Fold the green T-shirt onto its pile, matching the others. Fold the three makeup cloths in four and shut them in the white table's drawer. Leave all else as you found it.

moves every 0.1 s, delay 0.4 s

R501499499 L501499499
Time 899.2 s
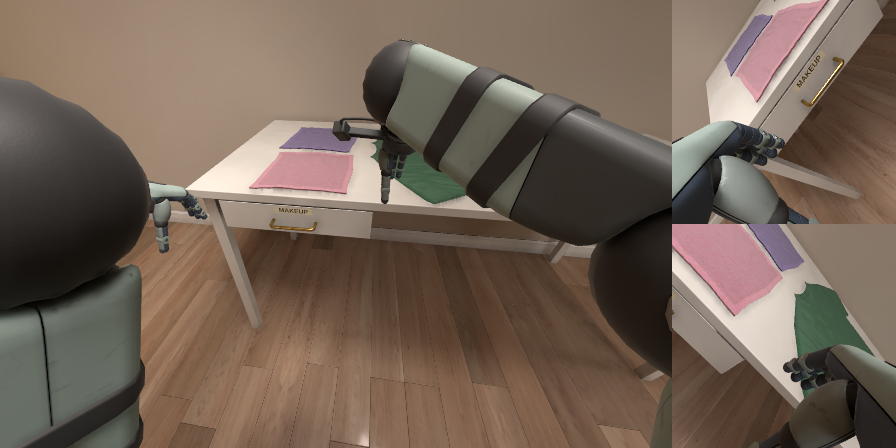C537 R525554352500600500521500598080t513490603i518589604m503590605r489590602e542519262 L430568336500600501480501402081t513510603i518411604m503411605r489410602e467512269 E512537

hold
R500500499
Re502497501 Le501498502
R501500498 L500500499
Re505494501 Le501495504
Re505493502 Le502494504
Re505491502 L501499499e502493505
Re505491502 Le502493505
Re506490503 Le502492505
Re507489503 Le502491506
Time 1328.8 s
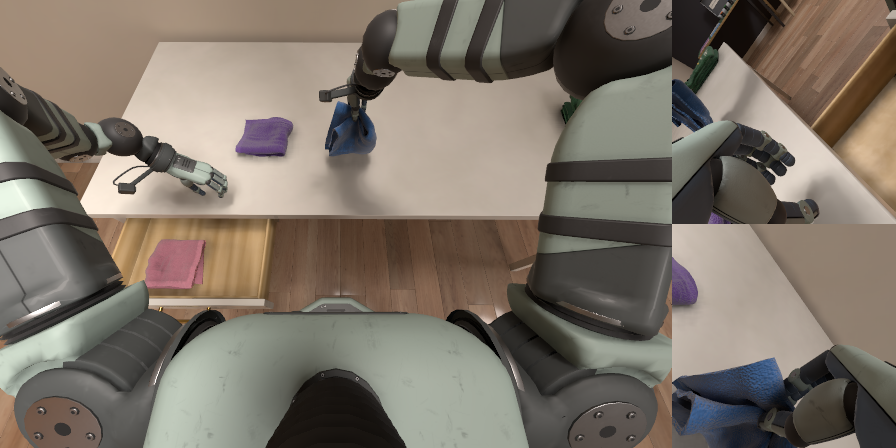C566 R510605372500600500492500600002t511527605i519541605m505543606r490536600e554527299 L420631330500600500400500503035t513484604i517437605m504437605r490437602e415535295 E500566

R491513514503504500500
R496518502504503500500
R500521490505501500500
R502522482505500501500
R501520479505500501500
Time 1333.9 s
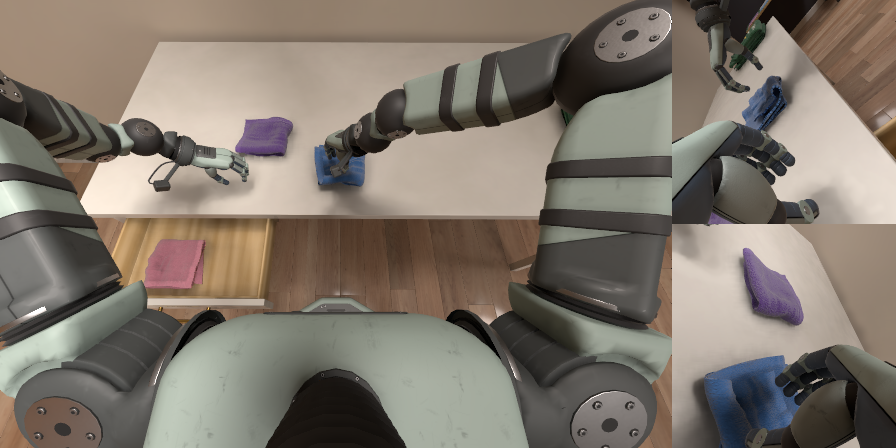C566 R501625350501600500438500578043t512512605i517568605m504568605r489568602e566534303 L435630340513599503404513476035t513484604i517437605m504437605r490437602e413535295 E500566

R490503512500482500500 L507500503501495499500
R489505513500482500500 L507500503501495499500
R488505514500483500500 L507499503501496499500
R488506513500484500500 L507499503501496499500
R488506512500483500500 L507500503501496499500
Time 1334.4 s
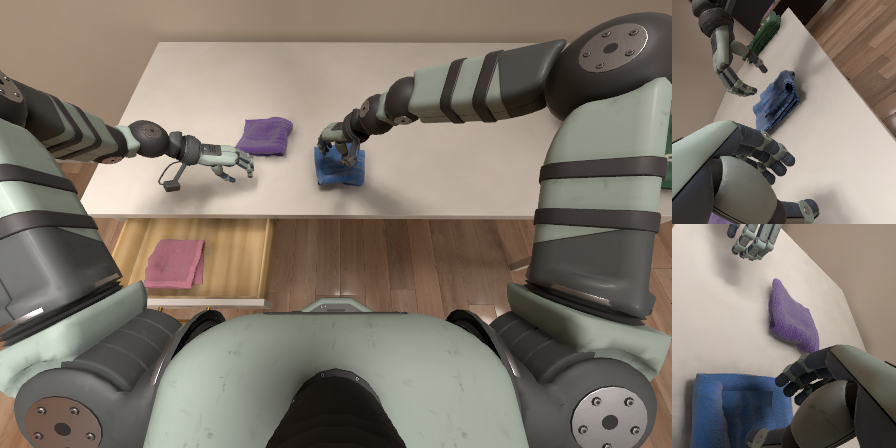C566 R498626355500600500416500554043t512512605i517568605m504568605r489568602e564539305 L438630343515599505406516469035t513484604i517437605m504437605r490437602e414535295 E500566

R491506509500483500500 L507500503500496498500
R493506507500483500500 L508500504500495498500
R494510506500486499500 L512501507502491498500
R494514505500489497500 L517502510502487497500
R495513503500492497500 L517502510502488496500
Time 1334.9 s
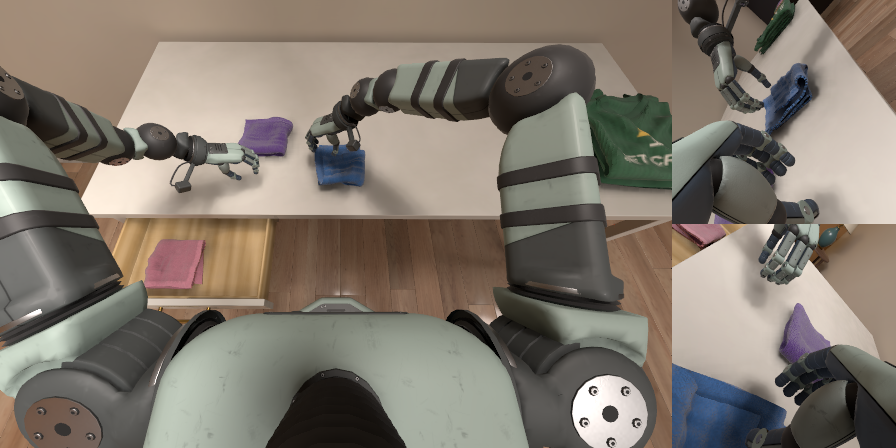C566 R491629363501600500403501523043t512512605i517568605m504568605r489568602e554549309 L442630345517598508410519462035t513484604i517437605m504437605r490437602e414535295 E500566

R498509501500494497500 L512502507502491497500
R500504499 L506501503501495499500
L503499500
hold
hold
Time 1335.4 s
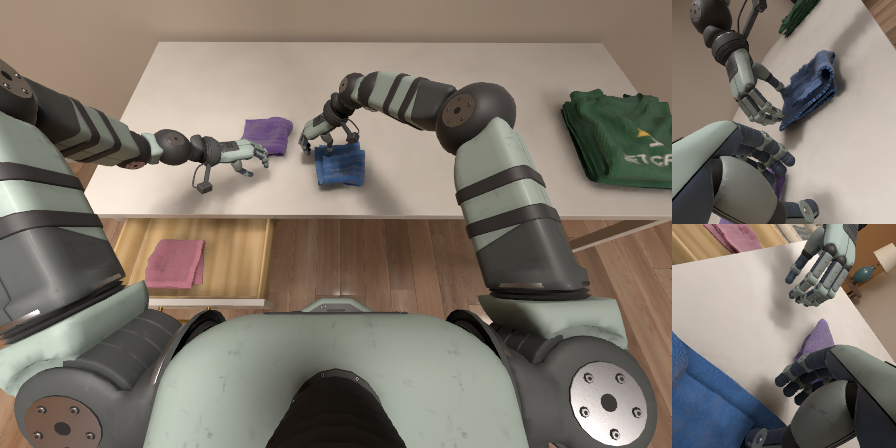C566 R488636366505600500400505501043t512512605i517568605m504568605r489568602e544560311 L449632350521597514419525447035t513484604i517437605m504437605r490437602e416536296 E500566

R502500496t500498500i500501500m500501500r500501500
R503500493500500498500
R503499491501500496500
R503499488501500495500
R504501486500500495500
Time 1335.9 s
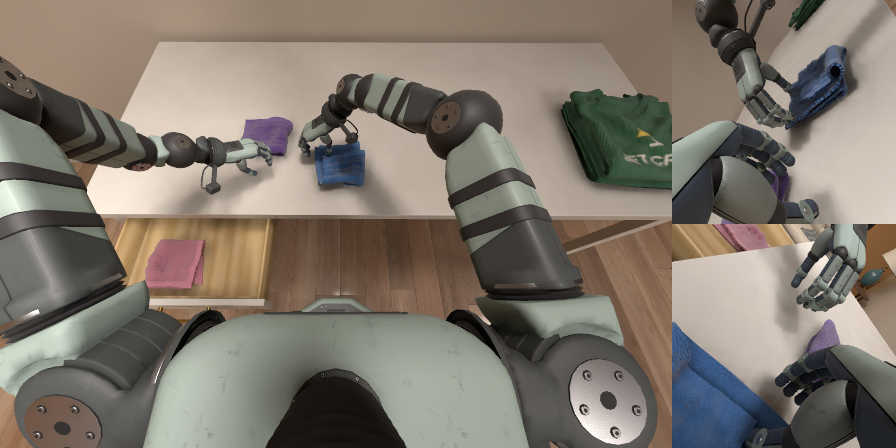C566 R488636366506600500400506499043t512512605i517568605m504568605r489568602e544559311 L450632351521597515421526444035t513484604i517437605m504437605r490437602e416536296 E500566

R504502487500500494500
R503505492500500495500
R502508496500500496500
R501508498
R501506498
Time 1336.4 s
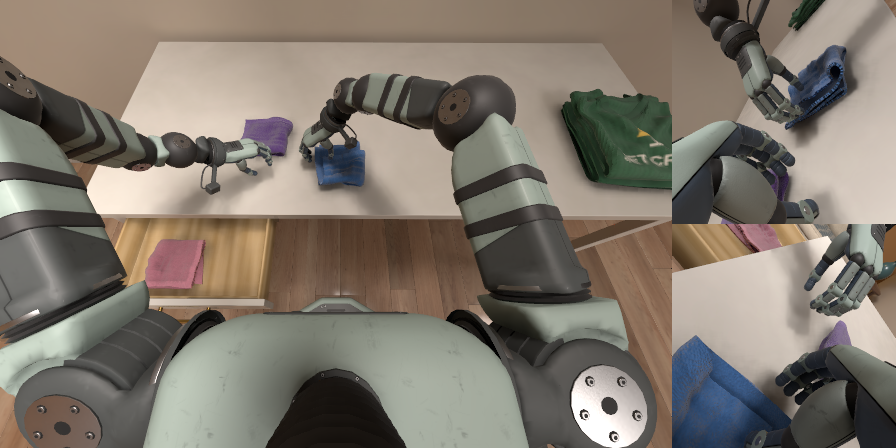C566 R489637361514599500401514499046t512510605i517568605m504569605r489569602e543553310 L450632351521597515421526444035t513484604i517437605m504437605r490437602e416536297 E500566

R501503499
hold
hold
R502499498500500501500t500502500i500498500m500498500r500498500
R504499499500500502500t500505500i500495500m500495500r500495500
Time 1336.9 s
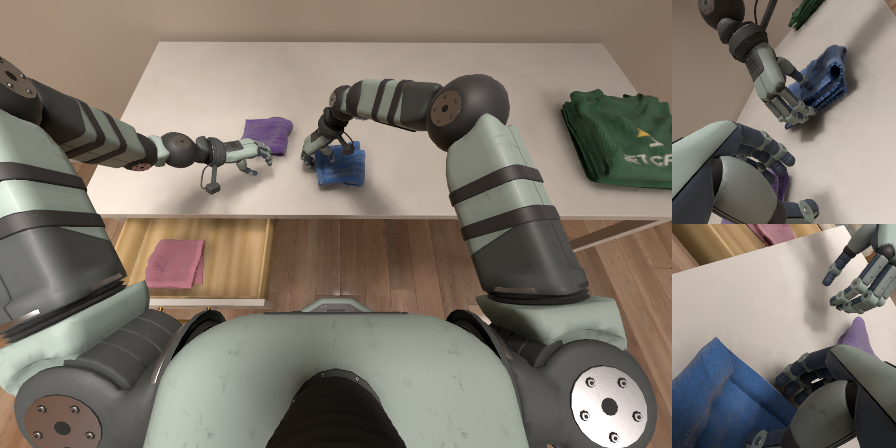C566 R490641359519598500402519499046t512510605i517568605m504569605r489569602e541554309 L450632351521597515421526444035t513484604i517437605m504437605r490437602e416536296 E500566

R505499499500500502500
R505499498500500502500t500505500i500495500m500495500r500495500
R504499499500500502500t500504500i500496500m500495500r500495500
R504499499500500502500t500504500i500496500m500495500r500495500
R504500499500500502500t500504500i500496500m500495500r500495500
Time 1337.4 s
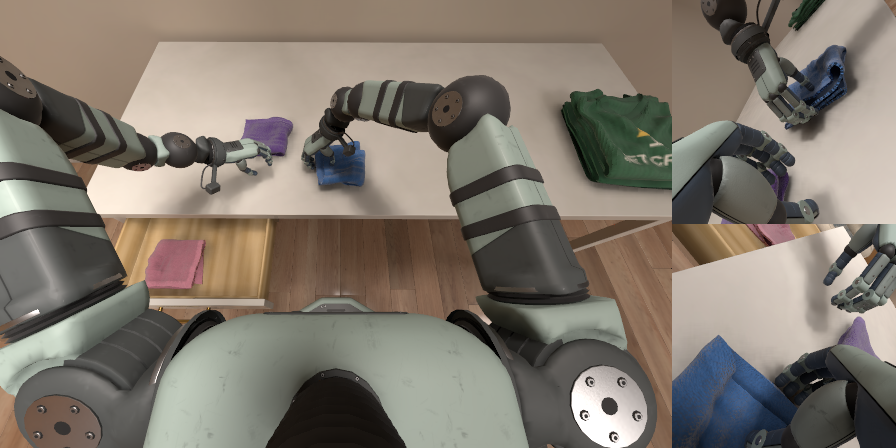C566 R491641360517599500401517499041t512512605i517566605m504566605r489566602e543554310 L450632351521597515421526444035t513484604i517437605m504437605r490437602e416536296 E500566

R504499499500500502500t500505500i500496500m500495500r500495500
R504500498500500502500t500505500i500496500m500495500r500494500
R505499498500500502500t500505500i500496500m500495500r500494500
R505499499500500502500t500505500i500496500m500495500r500494500
R504500499t500505500i500496501m500495500r500494500
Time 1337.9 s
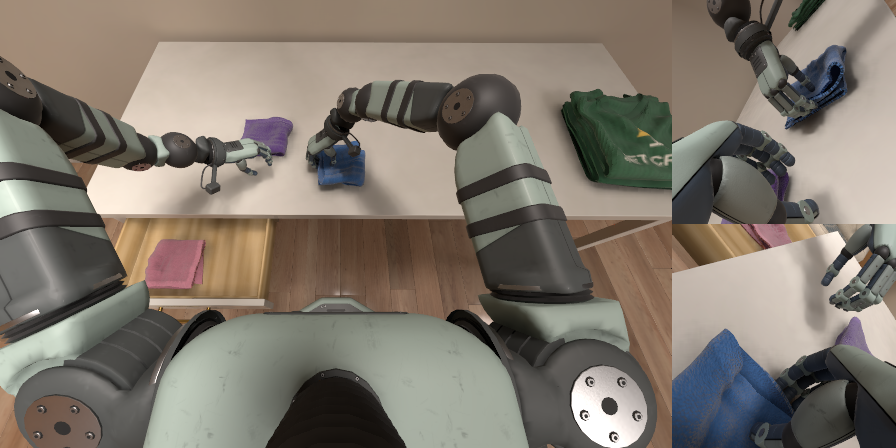C566 R492641360513599500401513499028t512518605i517559605m504559605r489559602e546554310 L450632351521597515421526444035t513484604i517437605m504437605r490437602e416536296 E500566

R504501499500500502500t500506500i500496501m500495500r500494500
R505500499t500506500i500495500m500495500r500494500
R505500499500500502500t500506500i500493500m500495500r500494500
R504500499500500502500t500507500i500493500m500495500r500494500
Rt500507499i500493499m500494499r500494500
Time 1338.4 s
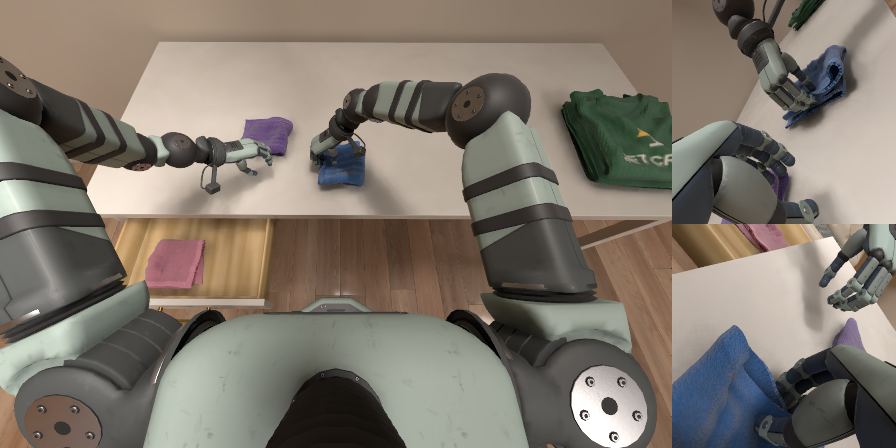C566 R494641360510599500401510499015t512524605i517554606m504551605r489550602e549554311 L450632351521597515421526444035t513484604i517437605m504437605r490437602e416536297 E500566

R502500499t500508499i500491498m500494499r500494499
Rt500506499i500491498m500493499
Rt500505499m500493499
Rt501508498i500497499m500496499
Rt502522493i499490496m500494496
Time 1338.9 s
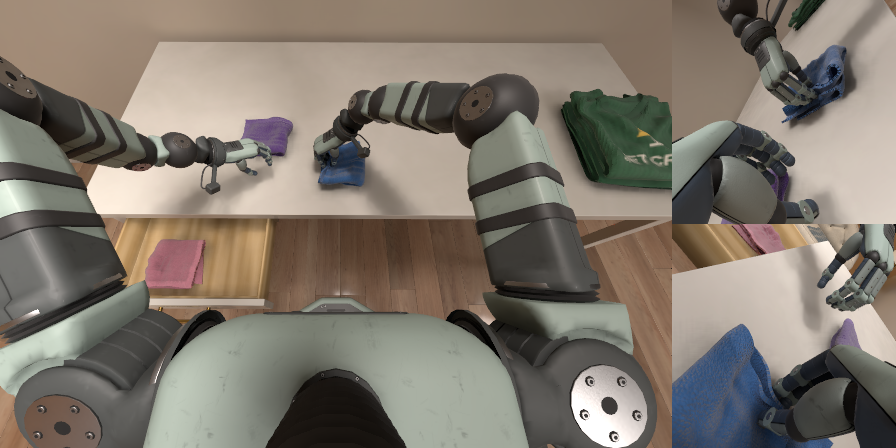C566 R495641360507600500400507499005t512529606i517547606m504546606r489542603e550555311 L449632351521597515421526444035t513484604i517437605m504437605r490437602e416536297 E500566

Rt504535485i498484492m501491494
Rt505542478i498479489m501488492
Rm501488493
hold
hold
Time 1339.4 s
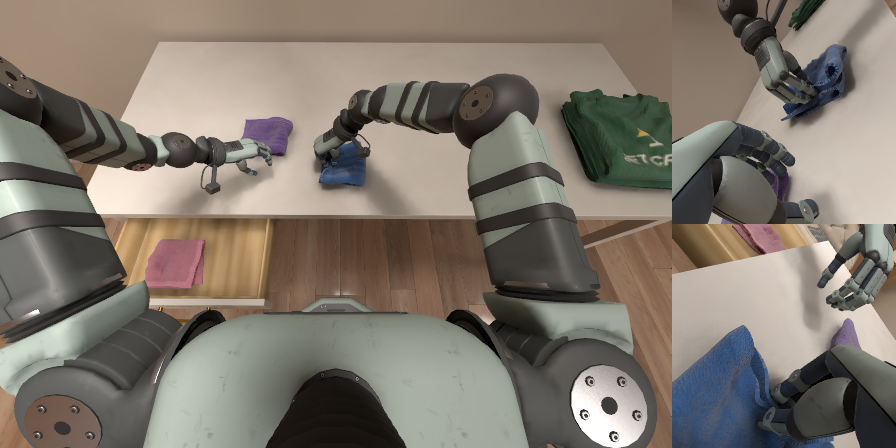C566 R495641360508600500400508499002t512528606i518543606m503544606r489538602e550555311 L450632351521597515421526444035t513484604i517437605m504437605r490437602e416536297 E500566

hold
hold
R502494498500500503500
R503487498500500506500
R507479499500500509500
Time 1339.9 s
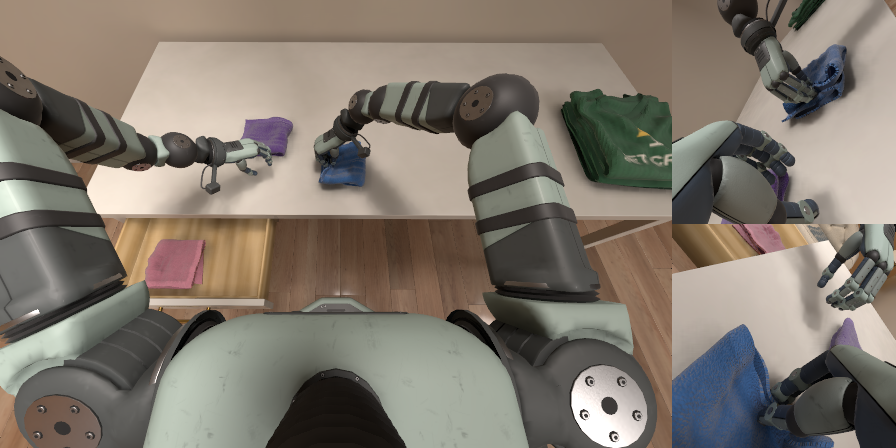C566 R495641360508600500400508499001t513531606i518544606m507545606r489538602e550555311 L449632351521597515421526444035t513484604i517437605m504437605r490437602e416536297 E500566

R510474500500500511500
R514474499500500510500
R517476499500500507500
R519478500500500506500
R521480500500500506500e526498494
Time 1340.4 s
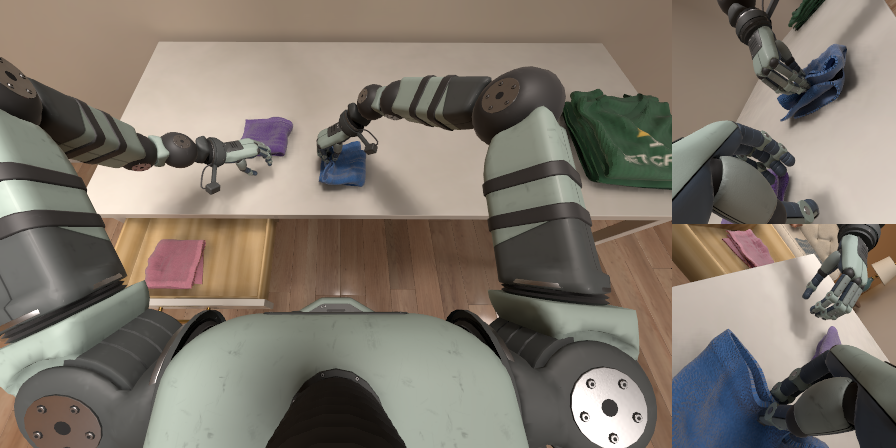C566 R498632360493600500400493499001t513531606i518544606m507545606r489538602e559551310 L450632351521597515421526444035t513484604i517437605m504437605r490437602e416536296 E500566

R524483500500500506500
R527486500500500506500
R528490500500500505500
R528492500500500505500
R529494500500500505500
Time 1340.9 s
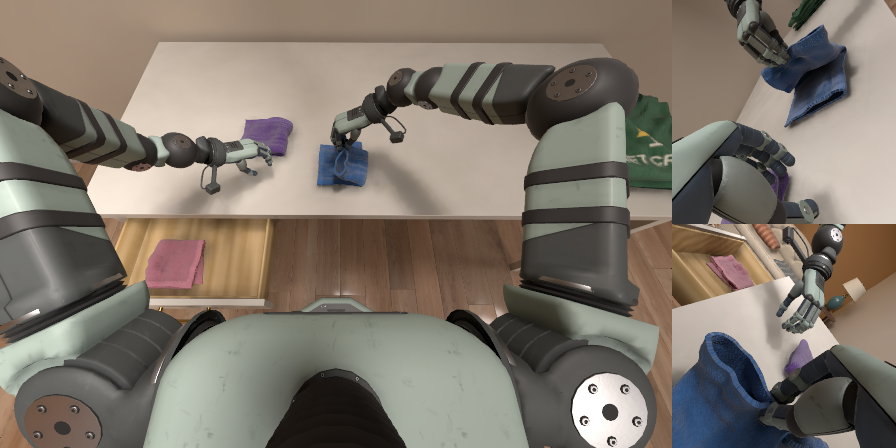C566 R507622360483599500401483499001t513531606i518544606m507545607r489538602e573548307 L449632351521597515421526444035t513484604i517437605m504437605r490437602e416536297 E500566

R529496500500500505500
R529500500500500505500
R529502500500500506500
R529505500500500506500
R528506500500500505500
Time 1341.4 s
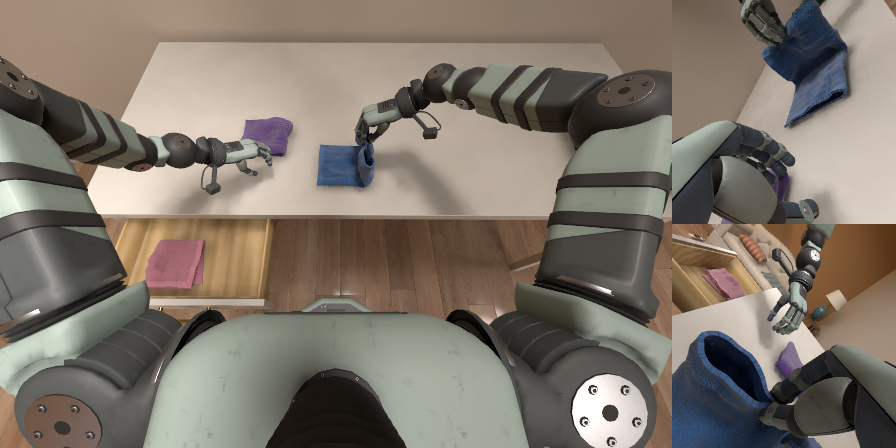C566 R522618361474596500404474500001t513531606i518544606m507545607r489538602e584549303 L449632351521597515421526444035t513484604i517437605m504437605r490437602e416536297 E500566

R526509500500500505500
R525512500500500506500
R524515500500500506500
R522517500500500505500
R519520499500500505500
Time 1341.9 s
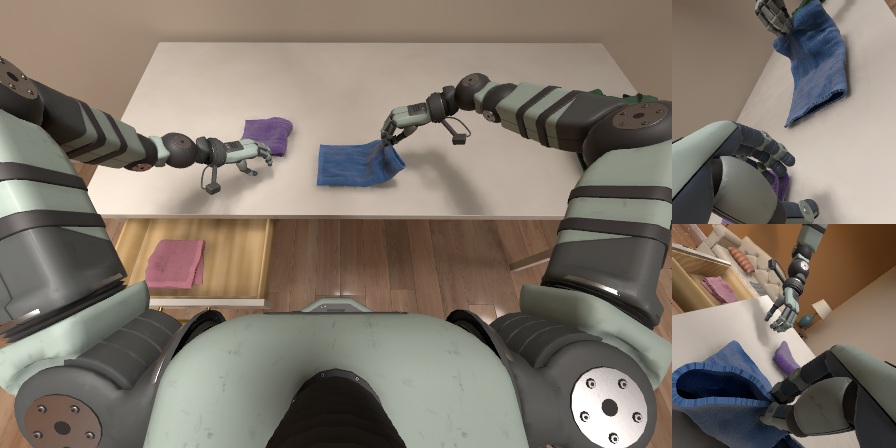C566 R537622361464593500407464500001t513531606i518544606m507545607r489538602e593557300 L449632351521597515421526444035t513484604i517437605m504437605r490437602e416536297 E500566

R517522499500500506500
R514524499500500506500
R510525499500500506500
R505521499500500505500
R502515498500500503500
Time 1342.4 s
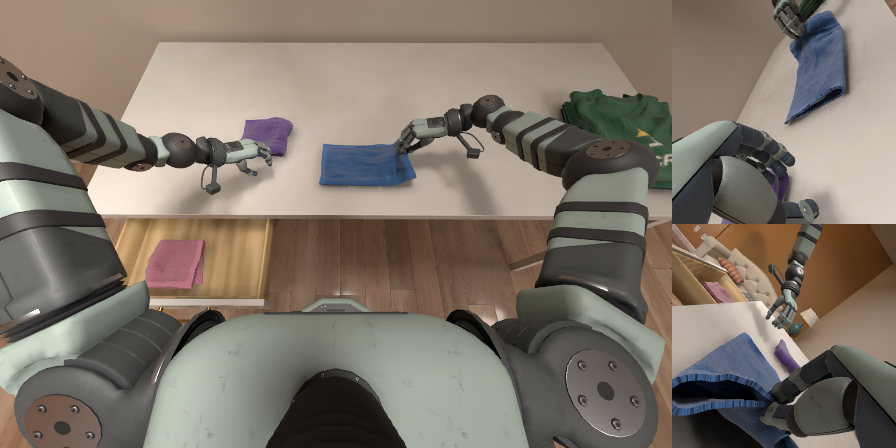C566 R549632362454589500411454500001t513531606i518544606m507545607r489538602e595573299 L449632351521597515421526444035t513484604i517437605m504437605r490437602e416536297 E500566

R500507498501500502500
hold
R499499498500500500500
hold
hold
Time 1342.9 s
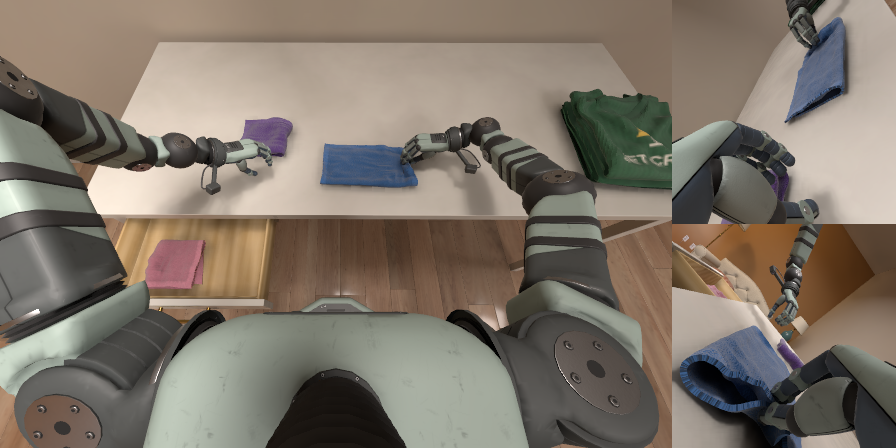C566 R552642362447585500415447499001t513531606i518544606m507545607r489538602e592587298 L449632351521597515421526444035t513484604i517437605m504437605r490437602e416536297 E500566

hold
R499499498
R498499497
hold
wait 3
R500498499500500496500t504534482i498481491m497488493r500502501
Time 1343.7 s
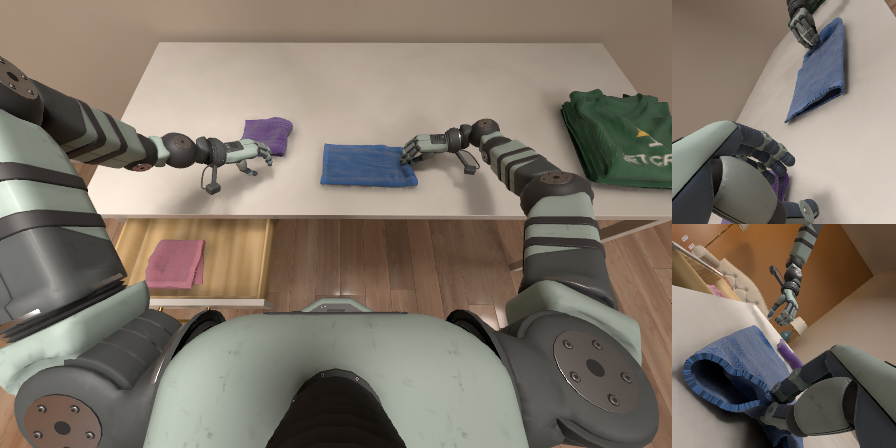C566 R551642362447585500415447499001t513531606i518544606m507545607r489538602e592586298 L449632351521597515421526444035t513484604i517437605m504437605r490437602e416536297 E500566

R501497499500500492500t501515493i500496497m496499497r499511502
R501497498500500491500t500492499i500513500m496512499r499521501
R502498498500500491500t499483499i499519500m497518500r500522500
R502498498500500491500t500481499i499519499m498518499
R502497498500500491500t500486499i499512499m499510499r501508499
R502497498500500491500t500495500i500504499m499503499
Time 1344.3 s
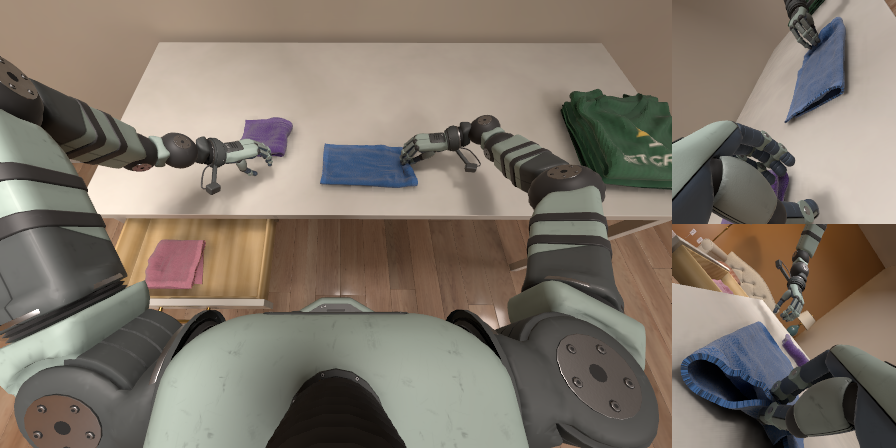C566 R552641362455589500411455500004t513531605i518547606m505548606r488548603e593581299 L449632351521597515421526444035t513484604i517437605m504437605r490437602e416536297 E500566

R502498499500500491500i500499500
R502498499501500491500t500501500i500499500m500499500
R502498499501500491500t500501500i500499500
R501498498500500494500
hold
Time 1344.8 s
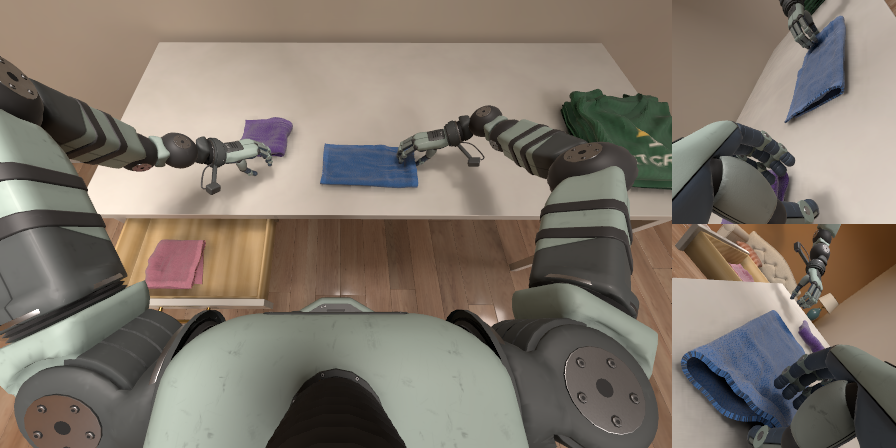C566 R554641362471596500404471500038t513514604i517565605m503564605r489563602e592570301 L449632351521597515421526444035t513484604i517437605m504437605r490437602e416536297 E500566

hold
hold
hold
R504494499500502498500
R508489500500505496500
R509486499500506496500
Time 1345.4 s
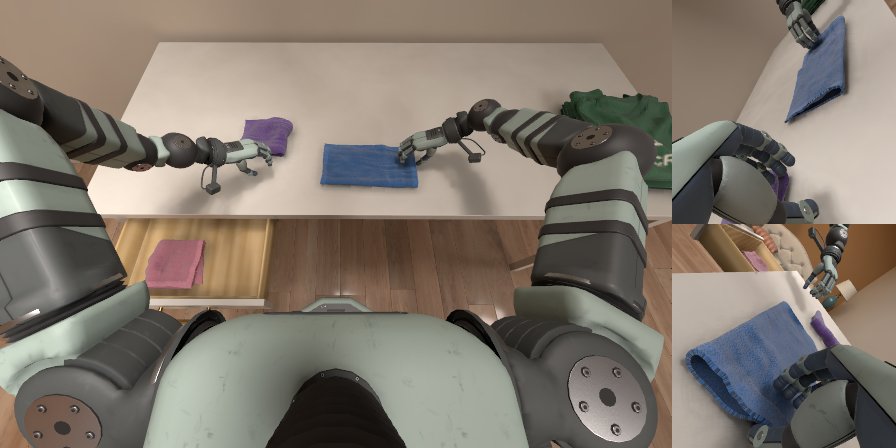C566 R555641362479598500402479500036t513515604i517564605m503564605r489564602e591565302 L449632351521597515421526444035t513484604i517437605m504437605r490437602e416536297 E500566

R508487499500505496500
R505492499500503497500
R501497499
hold
hold
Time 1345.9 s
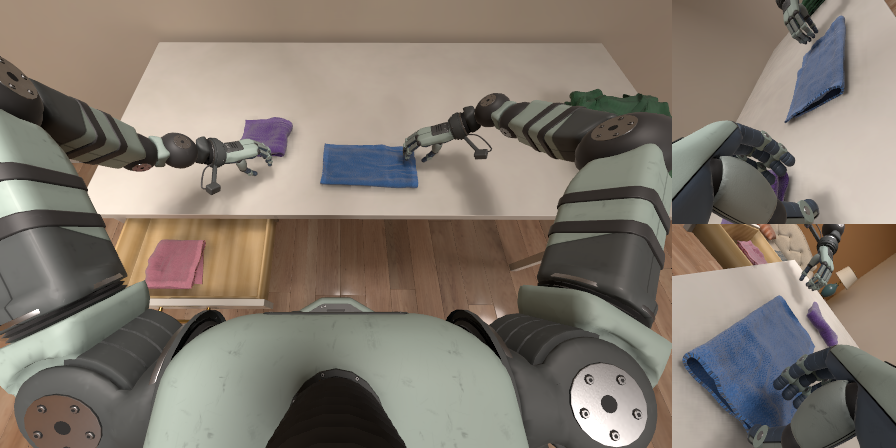C566 R559636362485599501401485507036t513515604i517564605m503564605r489564602e593557300 L449632351521597515421526444035t513484604i517437605m504437605r490437602e416536297 E500566

R500497500500504499500t500502500i500499500m500499500r500498500 L504498499500498500500t500499500i500501500m499501500r500501500
R500495501499508499500i500498500r500496500 L508497499499496501500i500500501m499500500r500503500
R500493502499512498500t500509499i500496500m500498500 L513496500498494502500t501491499i500505500m500502500
R500493503499515497500t500501500i500499500m500499500r500499500 L517496502497492503500t500499500i500501500m500501500r500501500
R499492504499517497500t499500500r500499500 L519495503497492503500t500498500i500503499r500501500
